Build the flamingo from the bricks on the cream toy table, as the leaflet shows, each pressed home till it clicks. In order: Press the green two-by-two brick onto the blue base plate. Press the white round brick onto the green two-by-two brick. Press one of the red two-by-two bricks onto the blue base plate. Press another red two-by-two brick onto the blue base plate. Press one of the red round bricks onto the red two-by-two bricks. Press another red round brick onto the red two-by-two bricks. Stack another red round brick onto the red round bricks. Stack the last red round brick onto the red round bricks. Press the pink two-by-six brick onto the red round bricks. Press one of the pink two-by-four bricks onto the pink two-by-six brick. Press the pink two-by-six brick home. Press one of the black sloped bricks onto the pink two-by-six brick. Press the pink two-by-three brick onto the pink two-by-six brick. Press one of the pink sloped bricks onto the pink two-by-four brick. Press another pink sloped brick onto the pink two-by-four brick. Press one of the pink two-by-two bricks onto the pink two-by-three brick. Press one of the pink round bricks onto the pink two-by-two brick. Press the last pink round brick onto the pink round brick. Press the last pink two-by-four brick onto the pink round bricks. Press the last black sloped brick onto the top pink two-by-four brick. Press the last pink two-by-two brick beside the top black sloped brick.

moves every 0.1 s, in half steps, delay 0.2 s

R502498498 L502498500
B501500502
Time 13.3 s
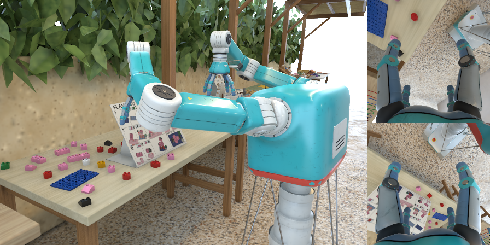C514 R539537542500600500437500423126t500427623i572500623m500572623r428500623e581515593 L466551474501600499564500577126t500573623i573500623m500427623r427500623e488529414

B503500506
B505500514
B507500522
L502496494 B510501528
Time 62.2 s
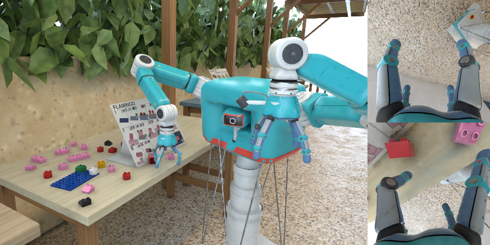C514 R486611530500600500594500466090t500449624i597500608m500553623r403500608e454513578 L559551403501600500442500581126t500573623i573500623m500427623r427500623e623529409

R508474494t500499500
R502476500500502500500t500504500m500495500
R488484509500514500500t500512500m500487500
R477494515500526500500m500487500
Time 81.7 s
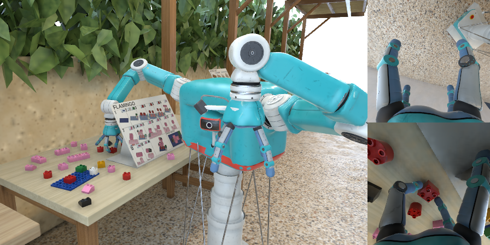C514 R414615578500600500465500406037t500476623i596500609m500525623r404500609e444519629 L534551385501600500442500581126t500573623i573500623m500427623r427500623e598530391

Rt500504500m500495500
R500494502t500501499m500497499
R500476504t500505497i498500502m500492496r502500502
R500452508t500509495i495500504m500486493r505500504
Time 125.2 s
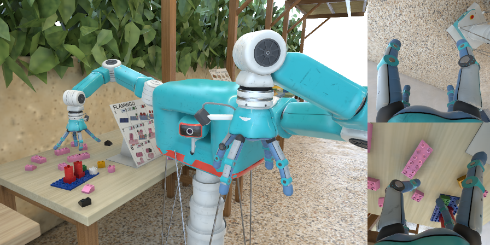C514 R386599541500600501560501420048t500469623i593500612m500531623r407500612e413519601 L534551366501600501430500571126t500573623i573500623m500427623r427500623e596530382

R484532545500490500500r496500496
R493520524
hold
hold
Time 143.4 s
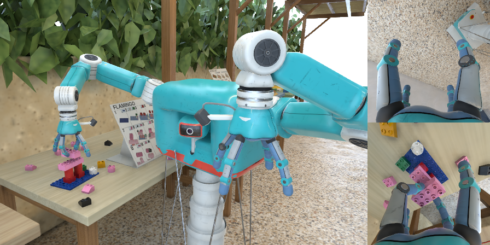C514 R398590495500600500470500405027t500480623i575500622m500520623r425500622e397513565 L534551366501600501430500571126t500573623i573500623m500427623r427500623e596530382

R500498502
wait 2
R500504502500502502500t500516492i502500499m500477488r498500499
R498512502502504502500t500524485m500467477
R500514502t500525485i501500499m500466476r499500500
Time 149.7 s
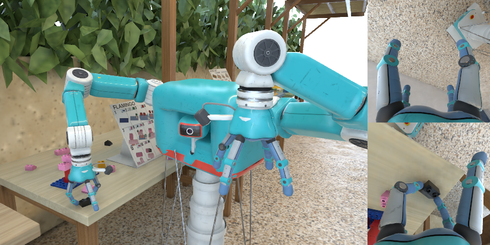C514 R423615455500600500426500432033t500477623i593500612m500524623r403500608e402526514 L534551366501600501430500571126t500573623i573500623m500427623r427500623e596530382

Rt500503498i503500497m500494497r501500501
Rt500507496i501500499m500488494r504500504
R500494500t500510495i498500502m500484492r505500504
R498478502500498500500i496500503m500486494r505500504
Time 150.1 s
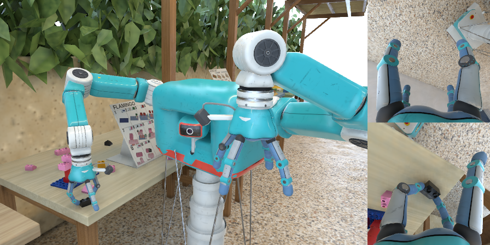C514 R423615454500600500426500432028t500479623i593500612m500521623r404500609e402526514 L534551366501600501430500571126t500573623i573500623m500427623r427500623e596530382

R496460506500492498500i495500503r505500504
R491458515500478498500i496500503r505500504
R483464521500460500500i494500504r505500504e492478529
R477466527500448500500i494500504r506500504e490478535
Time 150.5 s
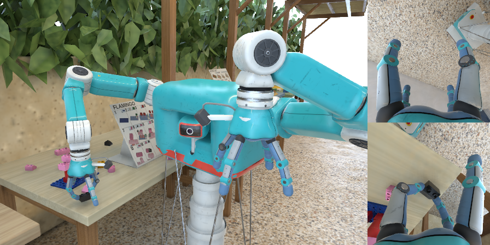C514 R422610455501600500430500429027t500480623i587500616m500520622r410500614e401524516 L534551365501600501430500571126t500573623i573500623m500427623r427500623e596530382

R474466531500444500500i497500502
R472466536500440500500i498500501
R470466538500438500500r503500502
R470468538500436500500
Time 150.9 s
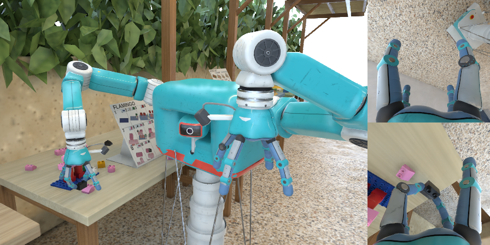C514 R417603461501600500463500407027t500480623i583500619m500520622r416500618e399520524 L534551366501600501430500571126t500573623i573500623m500427623r427500623e596529382

R470468538500436500500i498500501r503500501e492488544
R470468540502434500500r501500500e495486546
R470468540500434500500e495492546
R470470538500436500500t500510495i498500501r503500501e495494548
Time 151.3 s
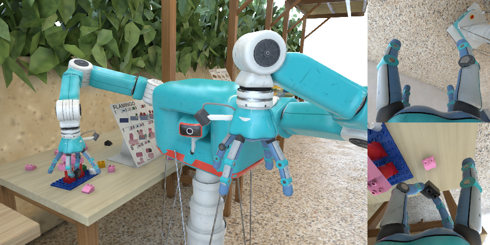C514 R410597469501600500510500401027t500480623i581500620m500520622r420500620e396518535 L534551366501600501430500571126t500573623i573500623m500427623r427500623e596530382

R468470540500436502500e497496546
R468470540500436500500r504500502e499496546
R468472540500438500500e500496544
R470476538500440500500e500498544
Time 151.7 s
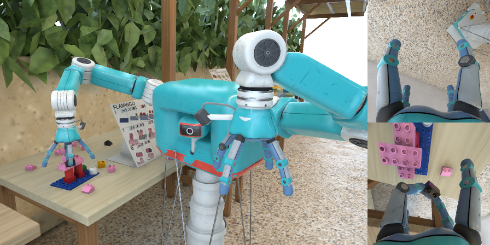C514 R403590478500600500556500417027t500480622i579500621m500520623r422500621e395516546 L534551366501600501430500571126t500573623i573500623m500427623r427500623e596529382

R472482536500442500500e502498536
R474494531500448500500
R479502525500458502500
R489502515500476502500
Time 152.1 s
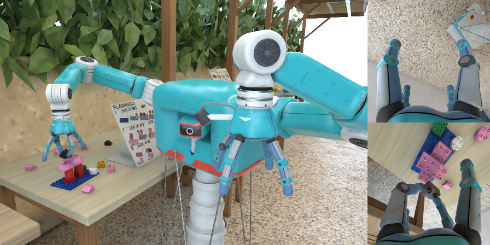C514 R396586486500600500586500450027t500480622i579500621m500520623r424500622e395515555 L534551366501600501430500571126t500573623i573500623m500427623r427500623e596530382

hold
R502498502500498500500
hold
hold
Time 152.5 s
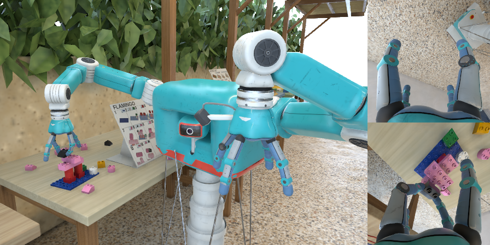C514 R393587488500600500593500464027t500480622i579500621m500520623r424500622e395516559 L534551366501600501430500571126t500573623i573500623m500427623r427500623e596530382

R500502498502500498500t500512494m500482491
R498508496502500494500t500520489m500472483r498500499
R500514498t500524485m500466476r499500500
R500516502t500524485r501500500
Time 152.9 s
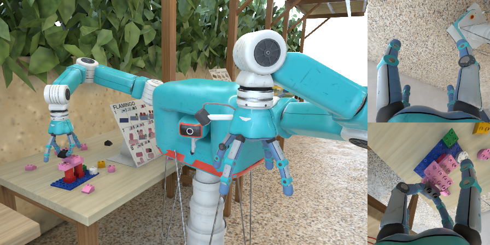C514 R393588488501600501593499464026t500481622i579500621m500520623r424500622e395517558 L534551366501600501430500571126t500573623i573500623m500427623r427500623e596530382

R502516504i499500500
R502514502
R502512502i499500500m500466476
R500510502i498500501
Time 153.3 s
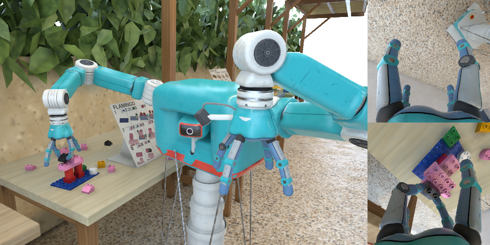C514 R393592488503600501593498464025t500481622i578500621m500520622r425500622e394518558 L534551366501600501430500571126t500573623i573500623m500427623r427500623e596530382

R500508502
R500504502
R502502502
hold
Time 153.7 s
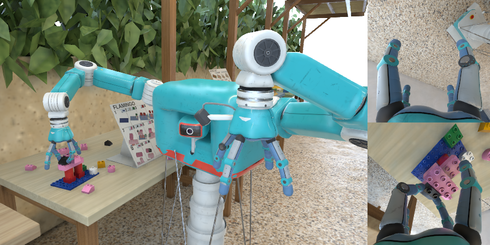C514 R393594488503600501593498464025t500481622i576500622m500520622r425500622e394520557 L534551366501600501430500571126t500573623i573500623m500427623r427500623e596530382

hold
R502504502
R502508502
R502512502
R502514502
R502514502
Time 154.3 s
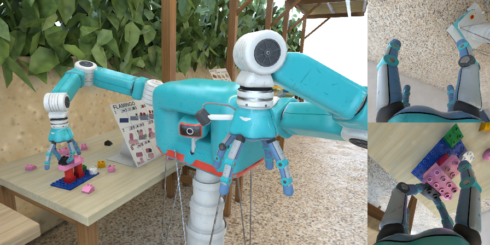C514 R393595488502600501593498464025t500481622i576500622m500520622r425500622e394520557 L534551366501600501430500571126t500573623i573500623m500427623r427500623e596530382

R502512502
R502514502
R502516504
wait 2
R500500502t500513494m500481491
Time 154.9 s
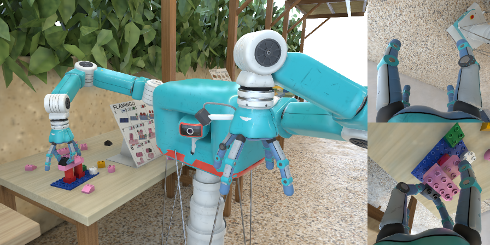C514 R394596488502600500593498464025t500481621i576500622m500520622r425500622e394520557 L534551366501600501430500571126t500573623i573500623m500427623r427500623e596530382

R500502502t500500501m500499500
R500502502t500499500m500501500
R500498502t500497500m500502500
R500496502t500497499m500502499
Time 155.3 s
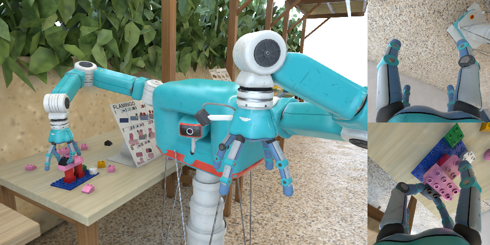C514 R393595488502600501593498464028t500480622i576500622m500521622r425500622e394520557 L534551366501600501430500571126t500573623i573500623m500427623r427500623e596530382

R500490502t500500499i501500499m500499500r499500499
R502468502t500494500i507500497m500507500r493500497
R500450508500506500500t500493501i512500493r487500493
R496450530500524500500t500493502i511500493m500507501r488500493
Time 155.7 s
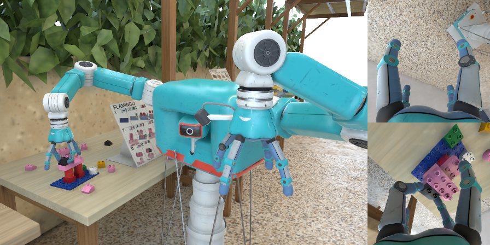C514 R393594488503600501593498464032t500478621i576500622m500523622r424500621e394520558 L534551366501600501430500571126t500573623i573500623m500427623r427500623e596530382

R491462557502540500500t500496501i510500493r489500493
R488478577502552500500i510500493r491500494
R485492591502560500500t500498500r493500495
R483504599500564500500i505500496
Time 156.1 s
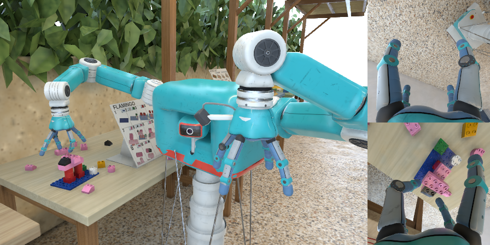C514 R392585497503600501583498445047t500470623i590500614m500530623r409500613e396517565 L534551366501600501430500571126t500573623i573500623m500427623r427500623e596530382

R482512601500564498500r498500498
R482516603502566498500
R482518603502566498500
R484520601502566498500
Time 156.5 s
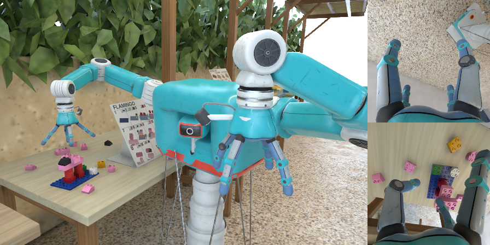C514 R387587518504600500547498412049t500469623i596500609m500531623r405500609e402517585 L534551366501600501430500571126t500573623i573500623m500427623r427500623e596530382

R484520601502566500500
R482520603502566500500
R482518603500566498500
R482518601500566498500e551506547
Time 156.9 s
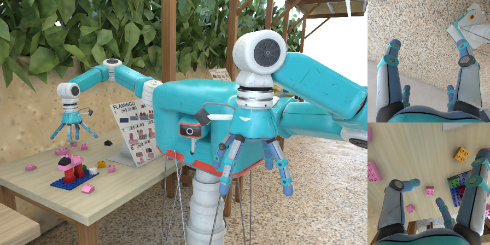C514 R383591540504600499498499400049t500469623i596500609m500531623r404500609e413518601 L534551366501600501430500571126t500573623i573500623m500427623r427500623e596530382

R482520601500568498500
R483520599500566500500
R483524599502564500500
R485524593500562498500
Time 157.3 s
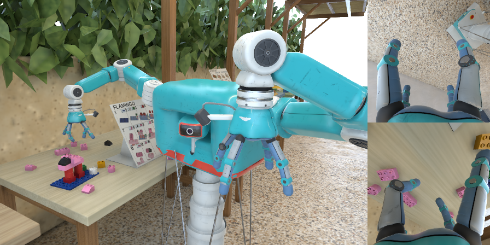C514 R379596563504600496449499414049t500469623i596500609m500531623r404500609e424519612 L534551366501600501430500571126t500573623i573500623m500427623r427500623e596530382

R485526585500558498500
R488530569500550500500
R491532553500540500500
R496520528500524500500e500506502
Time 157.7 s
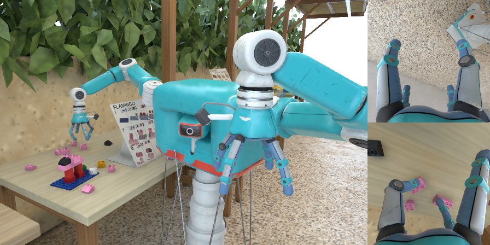C514 R375602582503600495416500446049t500469623i596500609m500531623r404500609e431518616 L534551366501600501430500571126t500573623i573500623m500427623r427500623e596530382

R498506508
hold
hold
hold
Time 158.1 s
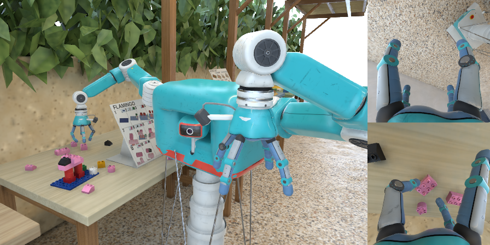C514 R374606587502600494409500459049t500469623i596500609m500531623r404500609e431519617 L534551366501600501430500571126t500573623i573500623m500427623r427500623e596530382

hold
R502498498
hold
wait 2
R502510500
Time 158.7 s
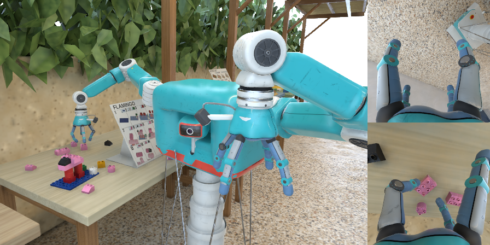C514 R374606587502600494409500458049t500469623i596500609m500531623r404500609e431519617 L534551366501600501430500571126t500573623i573500623m500427623r427500623e596530382

R502522500502500500500t500504500m500497500
R500528500t500503500m500495499
R500530502m500497500
R502524502t500504500m500495500
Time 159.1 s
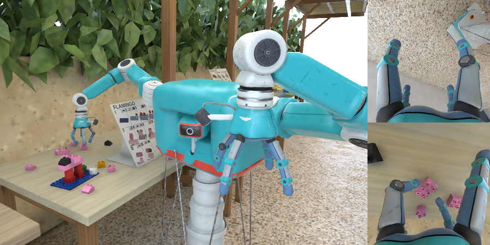C514 R374610587503600495409500458046t500471623i596500609m500529623r404500609e430519616 L534551366501600501430500571126t500573623i573500623m500427623r427500623e596530382

R502516500t500504500m500496500
R500506500500500502500t500504500m500495500
Rt500504500m500495500
Rt500504500m500495500
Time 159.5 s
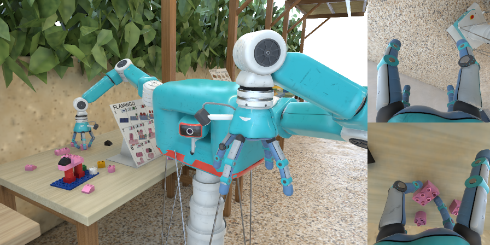C514 R374615587503600495409500458036t500475623i596500609m500524623r404500609e427519614 L534551366501600501430500571126t500573623i573500623m500427623r427500623e596530382

Rt500504500m500495500
Rt500501500m500499500
Rt500504498i499500500m500494497r501500501
R500494500t500508496i497500503m500488494r505500504
R500478500t500510495i495500504m500485492
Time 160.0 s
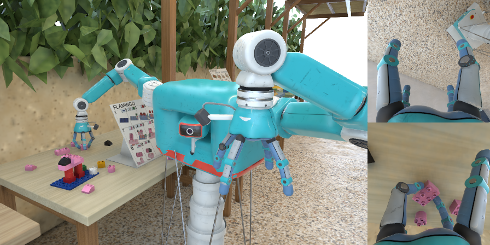C514 R374615587502600495409500458030t500478623i596500609m500521624r404500609e427519614 L534551366501600501430500571126t500573623i573500623m500427623r427500623e596530382

R502456494500504500500i495500504m500486494r505500504
R509444475500510500500i495500504m500486494r505500504
R514442455500516500500i495500504r505500504
R518448435500520498500i494500504r506500504
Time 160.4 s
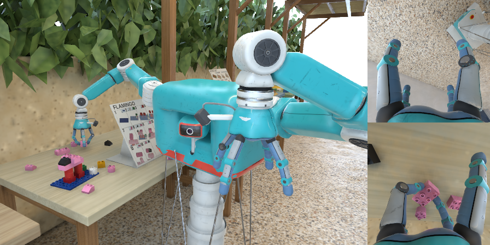C514 R374609586502600495408500461027t500479622i591500613m500519622r409500613e429519616 L534551366501600501430500571126t500573623i573500623m500427623r427500623e596530382

R524456419500524498500i494500504r506500504e494504498
R527462410500526500500i494500503r506500504
R529466406500526500500i494500503r506500503
R529470404500526500500
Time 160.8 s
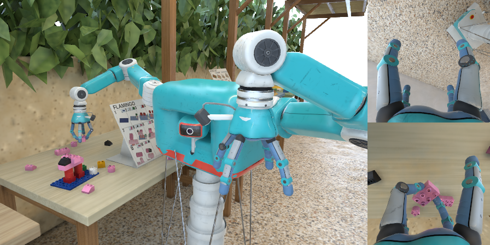C514 R379598570501600495403500476027t500479622i585500617m500519623r416500618e431518616 L534551366501600501430500571126t500573623i573500623m500427623r427500623e596530382

R529474404498526500500i494500503r503500501
R529474404498526500500r504500502
R529474402500526498500
R529476402500526498500
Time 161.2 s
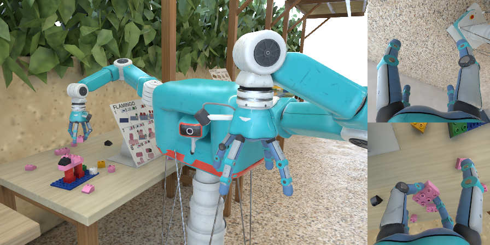C514 R386592549500600495400500495027t500479622i578500621m500519623r421500620e424518612 L534551366501600501430500571126t500573623i573500623m500427623r427500623e596530382

R529476402500526500500
R529478406498524500500
R529480406498524500500
R527484410500524500500e454490422
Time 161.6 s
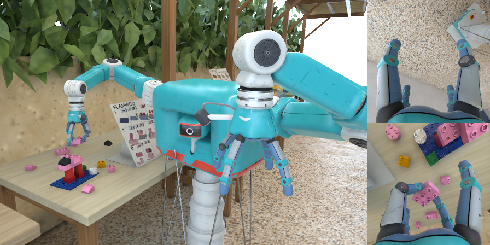C514 R392587527499600495401500515027t500479622i576500622m500519623r424500622e412517600 L534551366501600501430500571126t500573623i573500623m500427623r427500623e596530382

R523488417500522500500e460490422
R520498431498520500500
R517510449498516500500
R511508473
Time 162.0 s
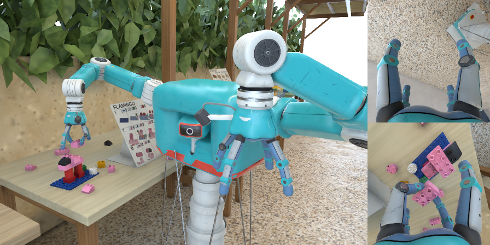C514 R398585508498600495405500531027t500479622i576500622m500519623r424500622e402516584 L534551365501600501430500571126t500573623i573500623m500427623r427500623e596530382

R504500492500502500500
hold
hold
hold
